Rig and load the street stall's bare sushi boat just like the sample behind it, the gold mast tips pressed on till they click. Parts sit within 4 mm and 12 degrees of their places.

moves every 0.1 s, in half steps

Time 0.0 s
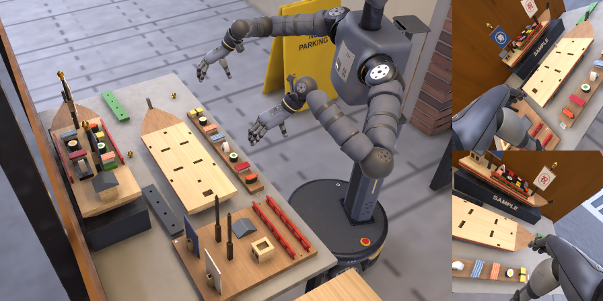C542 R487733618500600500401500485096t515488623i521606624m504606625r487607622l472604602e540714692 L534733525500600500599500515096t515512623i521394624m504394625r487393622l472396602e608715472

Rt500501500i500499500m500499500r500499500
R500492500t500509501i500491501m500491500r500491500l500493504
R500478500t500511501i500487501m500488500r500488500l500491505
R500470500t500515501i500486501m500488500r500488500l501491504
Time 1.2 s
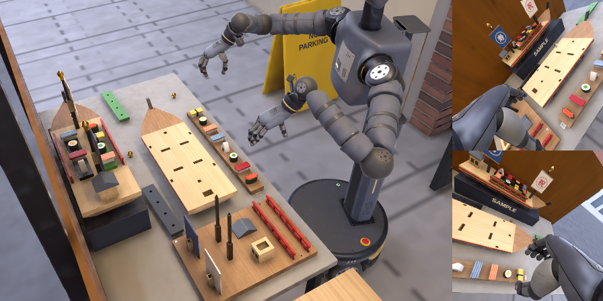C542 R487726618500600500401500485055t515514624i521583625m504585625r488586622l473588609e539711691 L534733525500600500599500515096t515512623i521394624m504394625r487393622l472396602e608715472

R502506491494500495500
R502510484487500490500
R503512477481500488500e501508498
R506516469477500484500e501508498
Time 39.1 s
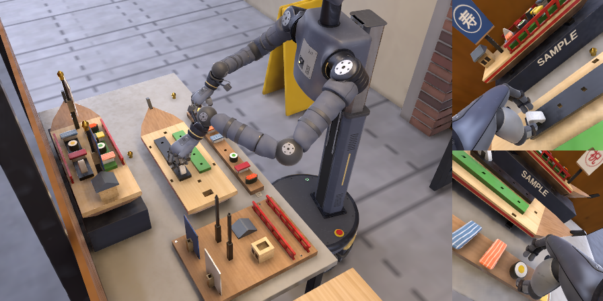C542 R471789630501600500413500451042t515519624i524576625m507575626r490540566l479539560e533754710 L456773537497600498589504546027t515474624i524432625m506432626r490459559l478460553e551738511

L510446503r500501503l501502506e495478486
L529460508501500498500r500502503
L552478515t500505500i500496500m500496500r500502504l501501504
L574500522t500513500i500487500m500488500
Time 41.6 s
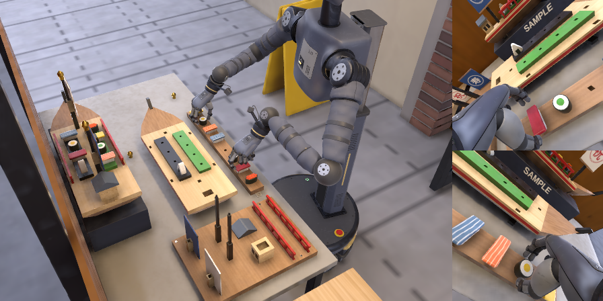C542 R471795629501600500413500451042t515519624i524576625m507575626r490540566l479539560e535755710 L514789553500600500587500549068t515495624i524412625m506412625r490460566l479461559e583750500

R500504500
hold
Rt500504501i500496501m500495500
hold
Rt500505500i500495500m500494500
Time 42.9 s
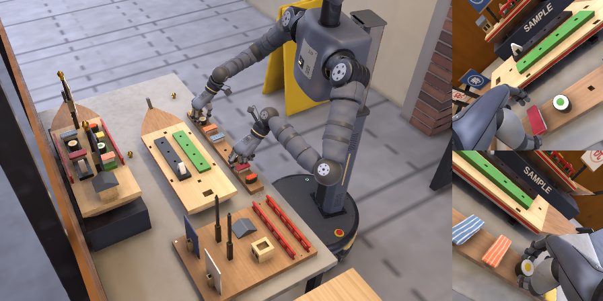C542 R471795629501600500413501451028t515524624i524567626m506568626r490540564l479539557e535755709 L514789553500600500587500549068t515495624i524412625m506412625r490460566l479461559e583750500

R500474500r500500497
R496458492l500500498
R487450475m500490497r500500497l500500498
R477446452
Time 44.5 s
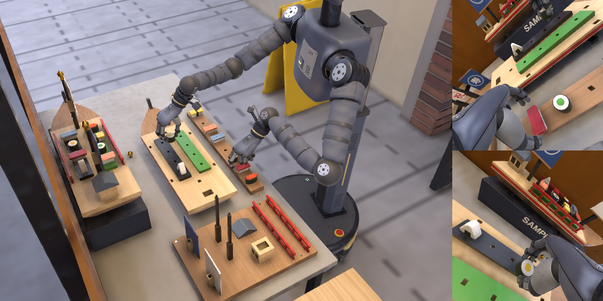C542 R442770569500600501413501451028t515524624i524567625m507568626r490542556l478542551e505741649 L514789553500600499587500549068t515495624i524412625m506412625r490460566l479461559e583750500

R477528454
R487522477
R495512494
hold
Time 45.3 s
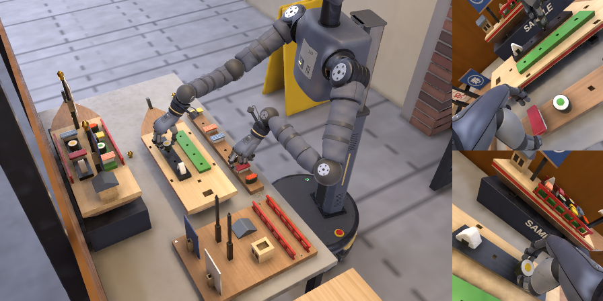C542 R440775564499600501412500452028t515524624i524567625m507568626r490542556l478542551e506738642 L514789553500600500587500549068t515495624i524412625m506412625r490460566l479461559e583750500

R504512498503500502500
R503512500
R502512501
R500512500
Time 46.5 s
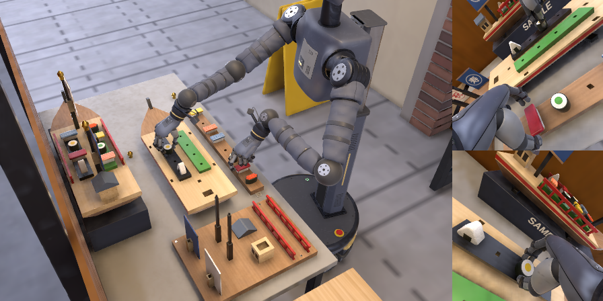C542 R440779564498600502413499452029t515524624i524567625m506568626r490542556l478542551e507740641 L514791553500600500587500549068t515495624i524412625m506412625r490460566l479461559e584751500

Rt500498500i500502500m500502500 L500520500
Rt500497500i500503500m500503500 L500512500
Rt500496500i500504500m500504500
Ri500505500m500505500r500500503l501498503
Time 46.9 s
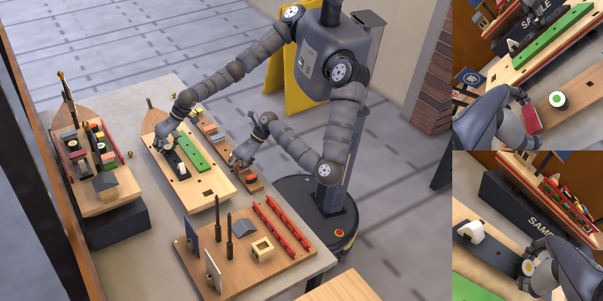C542 R440779564498600502412499452035t515520624i524570625m506571626r490542556l478542551e507740641 L514794553500600500587500549068t515495624i524412625m506412625r490460566l479461559e584752501

Rt500498500r500499504l500499503 Lt500494501i500504500m500504500
Rm500501499r500498507l501498505 Lt500493501i500505500m500505500
Rt500501500r500500504l500499503 Lt500494500m500505500
Rr500500504 Lt500501500i500505500m500505500
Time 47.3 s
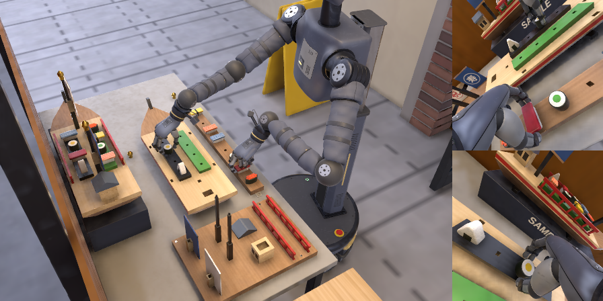C542 R440779564498600502412499452040t515519624i524574625m506574625r490541562l479540556e507740641 L514794553500600500587500549060t515490625i524415625m506415626r490460566l479461559e584752501

Rr500500502l500500502 Lt500498500i500502500m500502500
Rr500500502 Lt501490499i500504500m500504499r500500498l500499498
Rr500500502 L500500500t501481499i500505500m500505499r500500497l501500497
Rl500500502 Lt501481498i499506499m500507498l501500497
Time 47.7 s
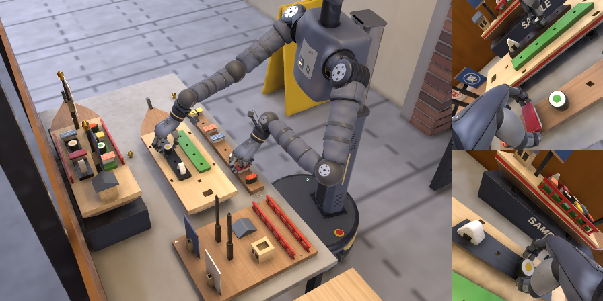C542 R440779564498600502412499452040t515520624i524574625m506574625r490541565l478540558e507740641 L514794553500600500587500549057t515489625i524416626m506416625r490460563l479461557e584752501

R500496500r500499501 Lt501481498i499509499m500510498r500500497l501499497
R500478500r500499501 Lt501482498i499510499r500500497l501500497
R502460504l501499501 Ll500500498
R510458520e489496527 Lr500500497l500500498
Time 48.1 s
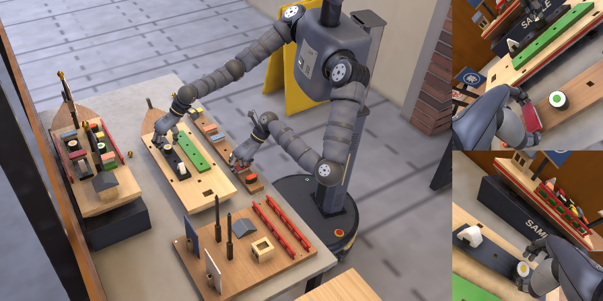C542 R441773564498600502413499452040t515520624i524574625m506574625r490540566l479539560e506739642 L514794553500600500587500549057t515489625i524417625m507417625r490460560l479461554e584752501

R521468542t500496500i500504500m500504500 L500496500
R532486566t500487500i500513500m500513500 L499484502
R542500586t500486500i500514500m500514500 L497468500r500499498l500499498
R548508595500500497500i500510500 L484456501
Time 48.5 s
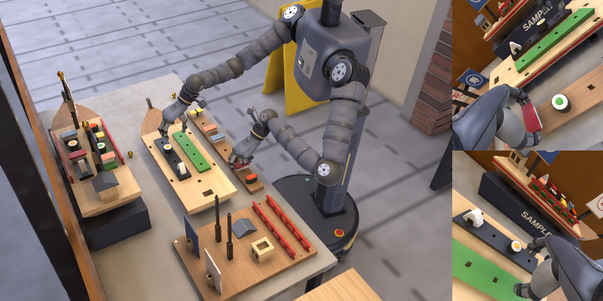C542 R447771577498600502412499452060t515510625i524585625m506584625r490540566l479539560e507745656 L513791553500600500587500549057t515489625i524417625m507417625r490460558l479460553e584751501

R546512597 L467450500
R543516597 L446444498r500499499l500499499e445484505
R543518597500500497500 L427438496e433478511
R538518601 L418436495e431476517
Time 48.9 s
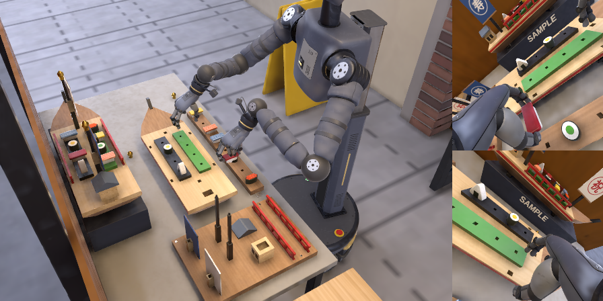C542 R458774601499600501412499452068t515505624i524588625m506589625r490540566l479539560e513752677 L500777552500600500587500549057t515489625i524417625m507417625r490459557l478459551e573748502

R533518601 L417440496r499499499e433474521
R526518604 L414446496e434474522
R519520603498500499500 L410456496e436474526
R509522603 L405472495e441476530
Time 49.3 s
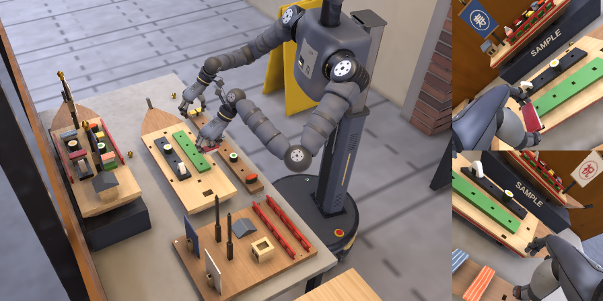C542 R463778623499600500412499452068t515505624i524588625m506589625r490540566l479539560e523753699 L480766552501600500587500549057t515489625i524417625m507417625r490458556l478459551e558742507

R501524602 L401486494e444476533
R496530596500500497500 L401502494e449480536
R495536582 L402516495e454484540
R495538555e525480542 L410524496e458486544
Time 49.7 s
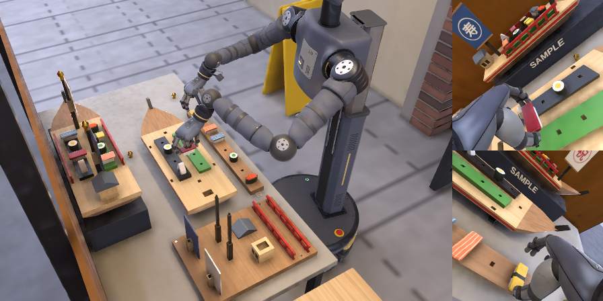C542 R463784641500600500413500452068t515505624i524588625m506589625r490540566l479539560e532748716 L461767551501600500587499549057t515489625i524417625m507417625r490458556l478459551e546737516

R498534529 L418528495e462486542
R500520510 L441530495
R500508503 L465528496
L487516497
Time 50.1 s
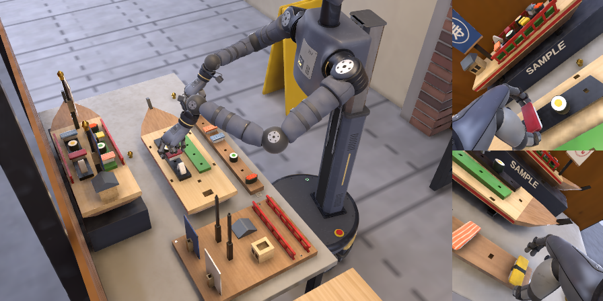C542 R462789645500600500412500452068t515505624i524588625m506589625r490540566l479539560e534747719 L447773550501600500587500549057t515489625i524417625m507417625r490458556l478459551e540735523

hold
hold
L500500500
hold
L502504501
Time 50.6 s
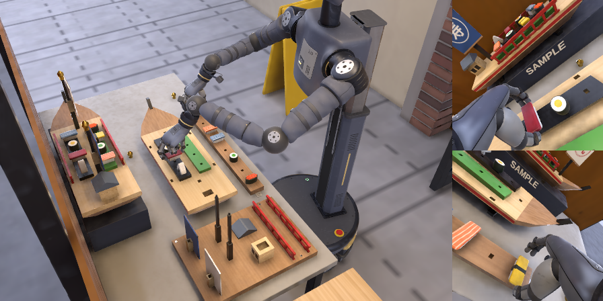C542 R463789645500600500412500452068t515505624i524588625m506589625r490540566l479539560e534747719 L447773550500600500587500549057t515489625i524417625m507417625r490458556l478459551e540735523

L503508502
L502510501
L500510500
L500512500
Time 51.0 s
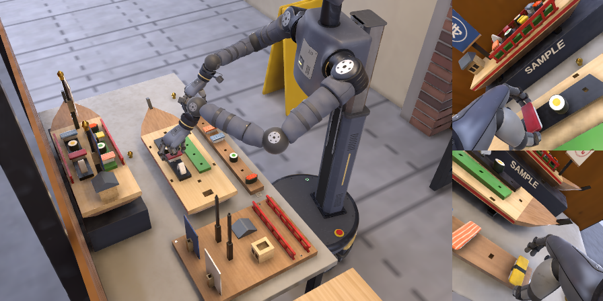C542 R463789645500600500412500452068t515505624i524588625m506589625r490540566l479539560e534747719 L448775550500600500587500549057t515489625i524417625m507417625r490458556l478459551e540736524

L500512500
L500512500
L500512500
hold
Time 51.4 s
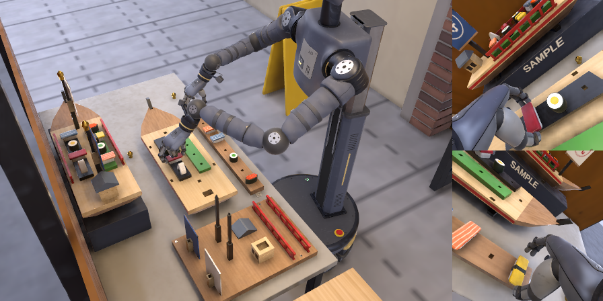C542 R463789645500600500412500452068t515505624i524588625m506589625r490540566l479539560e534747719 L448777550500600500587500549057t515489625i524417625m507417625r490458556l478459551e541737524

hold
R503510500 L500502500501500498500t500486499i500507500m500507499r500499500
R503522500 Lt500495500i500502500m500502500
R501524498 Lt500501500i500499500m500499500r500501500
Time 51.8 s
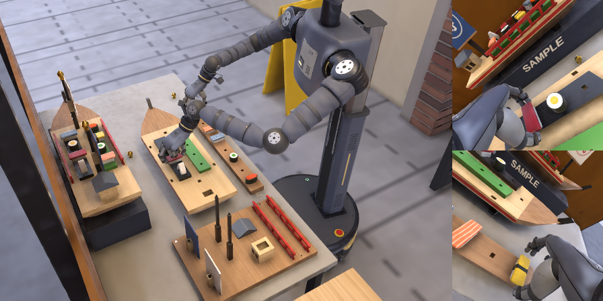C542 R463791645500600500412500452068t515505624i524588625m506589625r490540566l479539560e535747719 L448778550501600500587499549058t515489625i524417625m507417625r490457556l478459551e541737524

R501520498 Lt500502500i500498500m500498500r500501500
R500512500 Lt500503500i500497500m500497500
R500504500 Lt500503500i500497500m500497500
hold
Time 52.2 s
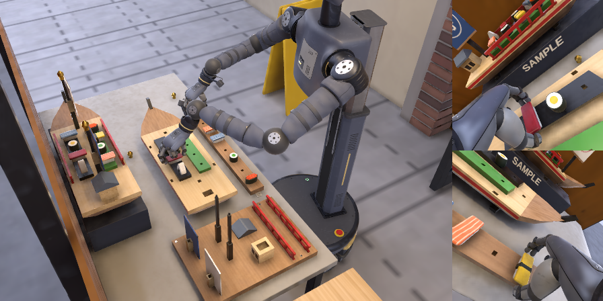C542 R463794645500600500412500452068t515505624i524588625m506589625r490540566l479539560e536748718 L448778550501600500587499549065t515493625i524413625m507413625r490458556l478459551e541737525

Rt500505500i500496500m500496500 Lm500499500r500500503l500500503
Ri500495500m500495500 Lr500501504l500501503
Rt500505500i500495500 Lr500501507l501502506
Rt500504500i500495500m500495500 Ll500501504
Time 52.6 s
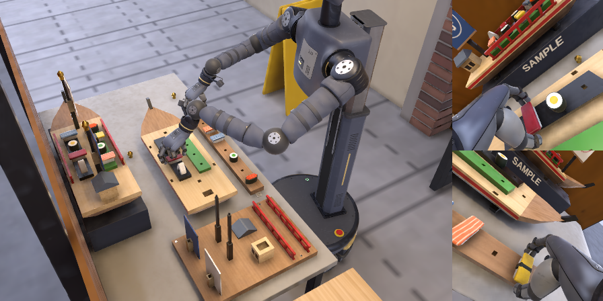C542 R463794645500600500412500452060t515509624i524584625m506584625r490540566l479539560e536748718 L448778550501600500587499549066t515494625i524413625m507413625r490459562l478460555e541737525

Rt500499500i500499500m500495500 Lr500500504l500500503
Rt500502500i500499500m500499500 Lr500500502l500500502
Rt500510500i499496500m500498500r500500498l500501498 Lr500500502
Rt501518499i499493500m500495499r500500497l500500497
Rt501519498i499492500m500493499l501500497 L501494498l501500501
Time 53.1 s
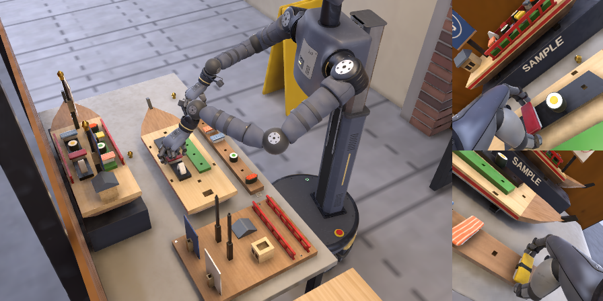C542 R463794645500600500412500452058t515510625i524583625m506583625r490540565l479539558e536748718 L448778550501600500587499549066t515494625i524413625m507413625r490459565l478460558e541737525

Rt501518498i499490499m500491498r500500497l501500497 L503476500r500500501
Rr500500497 L506454499
Rl500500498 L524438501l500501501
R500496500r500500497l500500498 L549436502t500497500i500505500m500504500
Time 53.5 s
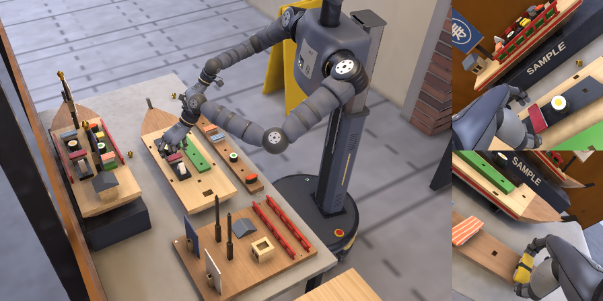C542 R463794645500600500412500452057t515511625i524583625m507583625r490540561l479539555e536748718 L450769550500600500587500549066t515494625i524413625m507413625r490459566l479461559e541735522

R500482500 L569458508t500489500i500512500m500512500e527502462
R500464497r500501497l500501498 L582486515500500500500e535514464
R500450487 L590516524t500491500i500505500m500505500e542530472
R500444474 L595536531t500497500i500502500m500503500e547540478
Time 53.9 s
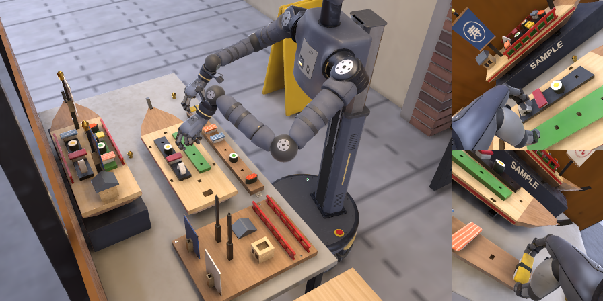C542 R463787644500600500412500452057t515511625i524583625m507583625r491541558l479540553e534747718 L467765554499600500587500549045t515484625i524424625m507423625r490460566l478461560e548738515

R497446452r499501498l500501498 L597548535t500501500m500501500e549542485
R497452429 L594552535t501496499i500504500m500504499r500500499l501499499e547540491
R495460412 L591556536t500500499i500500501m500501500r500501500l501500500e546540496
R493468401r500502499l500501499 L589556536t500499500i500500501e547538498
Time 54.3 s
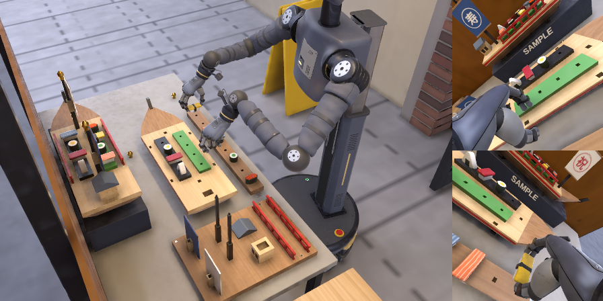C542 R462777630500600500412500452057t515511625i524582625m507583625r490541556l478541551e525749707 L487776561500600500587500549040t515481624i524426625m507426625r490460566l479461559e559747512

R493476395 L584554535i500499500e544536502
R492480393 L577552532m500499500e543532503
R494482394 L557544524r500499500e533524503
R494482394 L533534513
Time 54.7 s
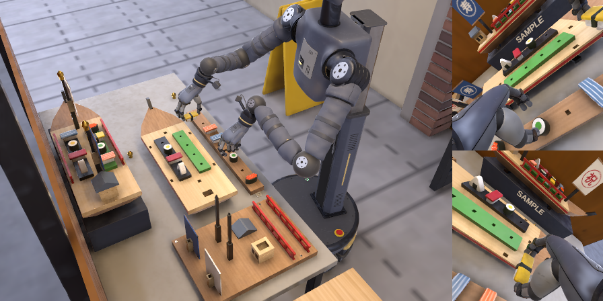C542 R460772606501600500412501452057t515511625i524582625m507583625r490543556l478542550e515751686 L503786568500600500587500549042t515482625i524425626m507425625r490460566l479461560e568754512

R494484394 L514520505
R494486394 L504508501
R495494399
R496502411
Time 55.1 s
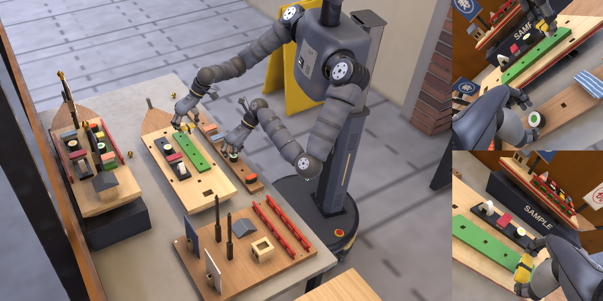C542 R459769583501600500412501452057t515511625i524582625m507583625r490543556l478542550e510749665 L505789568500600500587500549042t515482625i524425626m507424625r490460566l479461560e569755513

R497514439
R497524468
R499518489
hold
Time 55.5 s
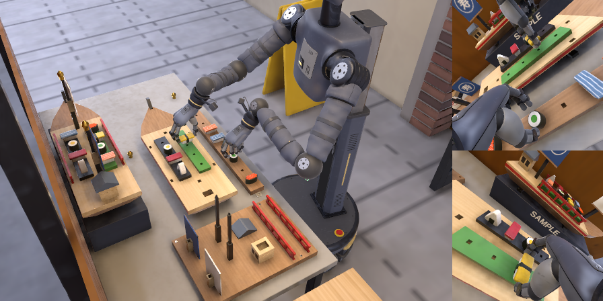C542 R458773574501600500412501452057t515511625i524582625m507583625r490543556l478542550e510749657 L505789568500600500587500549042t515482625i524425626m507424625r490460566l479461560e569755513

hold
hold
R500504500
R501506498500500497500
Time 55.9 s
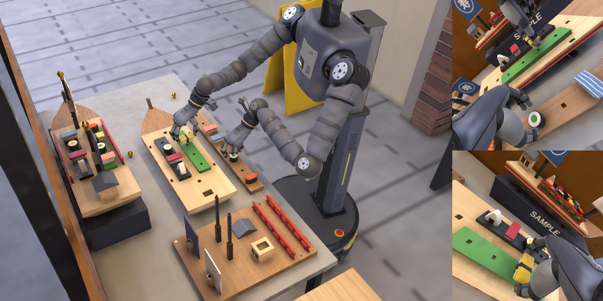C542 R458773574500600500412500452057t515511625i524582625m507583625r490543556l478542550e510749657 L505789568500600500587500549042t515482625i524425626m507424625r490460566l479461560e569755513

R503508500
R502510501
R500512500
R500512500
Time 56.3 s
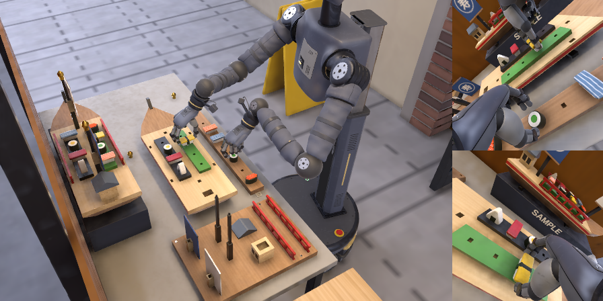C542 R458776574502600500412501452057t515511625i524582625m507583625r490543556l478542550e511750657 L505789568500600500587500549042t515482625i524425626m507424625r490460566l479461560e569755513

R500512500
R500510500
R500506500
hold
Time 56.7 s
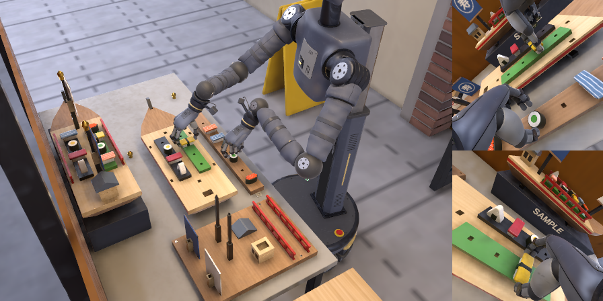C542 R458778574502600500412501452057t515511625i524582625m507583625r490543556l478542550e511750657 L505789568500600500587500549042t515482625i524425626m507424625r490460566l479461560e569755513

hold
Rt500509500i500495500m500496500
Rt499500500i500500501m500499500
Rt500499500i500502500m500502500
Rt500498500i500503500m500503500
Rt500497500i500503500m500503500
hold
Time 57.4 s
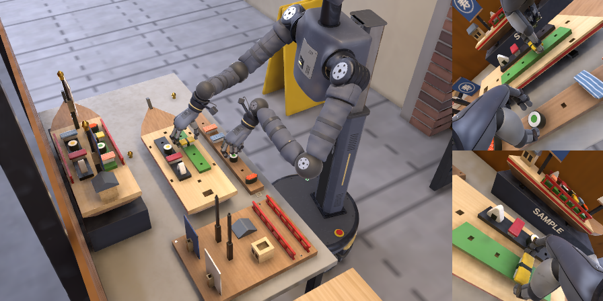C542 R458778574501600500412501452063t515508625i524586626m507586625r490543556l478542550e511750657 L505789568500600500587500549042t515482625i524425626m507424625r490460566l479461560e569755513

R502488501i500502500r500498502l500499502 L499506502
R502466501m500501500r500499504l500499503 L499518502
R503452510r500497505l501498506 L502526501
R508452526r500499506l501499503 L500526500
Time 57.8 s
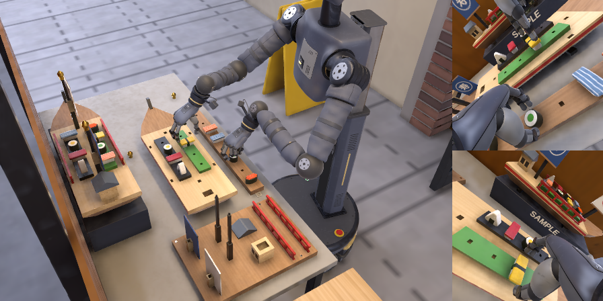C542 R459771576501600500412501452066t515506625i524587626m507587625r490541560l478540555e510749657 L505793568500600500587500549042t515482625i524425626m507424625r490460566l479461560e570756513

R514466551t500499500i500501500m500502501e494498546 L500518500t500495500i500505500m500505500
R522486576r500500504l500500502e503510571 L502508501
R526506594500500500500m500501500r500500502 Lt500495500i500506500m500505500
R528518601r500500502 Lt500495500i500506500m500505500
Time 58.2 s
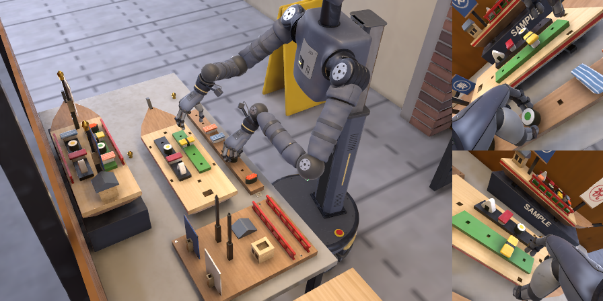C542 R464769593501600499412500452068t515505625i524588626m507588626r490540565l478540557e511751671 L505795569500600500587500549033t515478625i524430626m507430625r490460566l479461560e571757513

R531526600l500500502 Lt500500499i500506500m500505500
R531532600502500501500r500500501 Lt500499500i500501500m500501500
R528532598 L500492500t501492498i499503499m500502499r500500499l500500499
R527530592 L500476500t501483496i499504498m499503498r500500497l500500498
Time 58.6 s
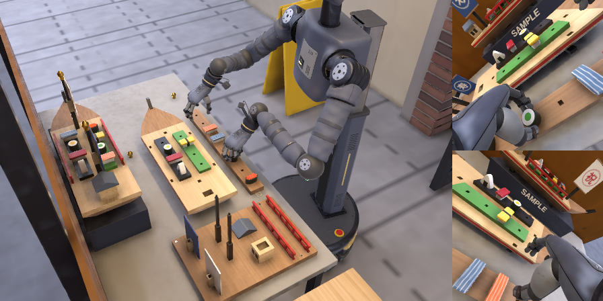C542 R470774612500600500412500452068t515505625i524588626m507588625r490540566l478540559e521754693 L505794568500600500587500549031t515478625i524432626m507431625r490460566l479461560e571757513

R524524577l501499501 L496458499t502480495i499508497m499507497l501500497
R517518556 L488446499t501483496i499509498r500500497
R510512533 L474440495i499510498m500508497r500500497l501499497e464478500
R502506514 L455442490r500500497e456472501
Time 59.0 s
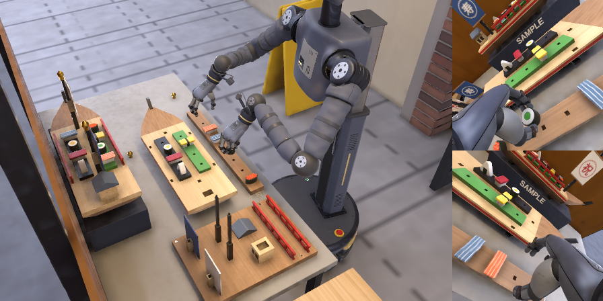C542 R474779625500600500412500452068t515505625i524588626m507588625r490540566l479539560e529753707 L501782568500600500587500549029t515475624i524432625m506431625r490460562l479461556e566754513

L434448484t501489498i499507499m500506499r500500497l500500498e454470504
L419456480m500505499r500500497l500500498e453470509
L411464481l500500498e452470513
L408472482t502487497m500506498r500499497l500499498e455470516
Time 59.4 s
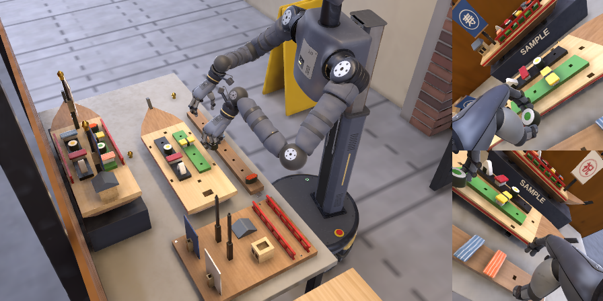C542 R473779625500600500412500452068t515505625i524588626m507588625r490540566l479539560e529753707 L485774564501600500587499549029t515476624i524432626m506431625r490460559l479460554e556747515

L411480481t502485497i499507498l500499498e458472518
L418490482t502483496i499508497m500507497e464476517
L437504486i499509497m500508497r499499499l500499499
L463518492
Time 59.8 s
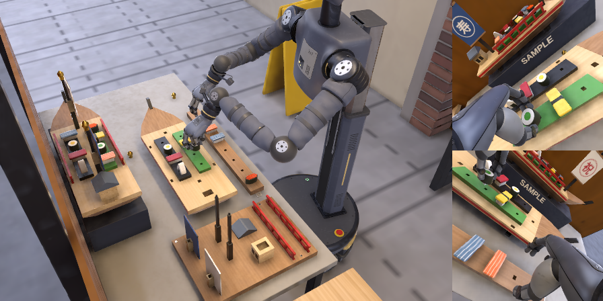C542 R473779625500600500412500452068t515505625i524588626m507588625r490540566l479539560e529753707 L468772561501600500587499549029t515476624i524432625m507431625r490459557l479459552e548742519

L484520495r500499499l500499499
Lt502486496i499507498m499506498r500499499
Lt501488498i499506499m499505499
Lr500499499
